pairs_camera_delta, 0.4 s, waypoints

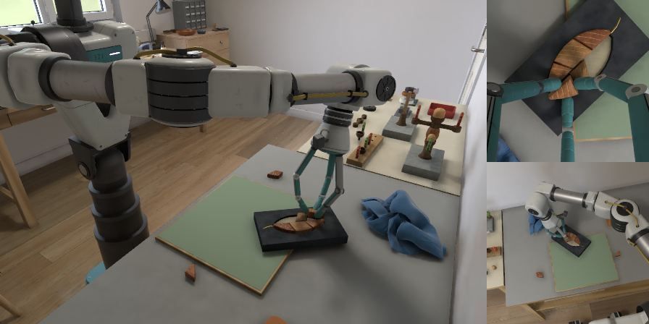R 161 111 731, -18 95 26, -42 -32 85, 18, tips 0 -16 199, 13 7 200, -13 7 200. Camera 515, 0 -87 -50

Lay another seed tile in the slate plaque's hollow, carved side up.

position x=+0 y=+6 z=+1 rotation rx=-0.6 ry=-0.3 rz=-0.2 grip=-15 thumb thumb_x=+0 thumb_y=+2 thumb_z=-1 index index_x=-2 index_y=-1 index_z=-1 middle middle_x=+2 middle_y=-1 middle_z=-1
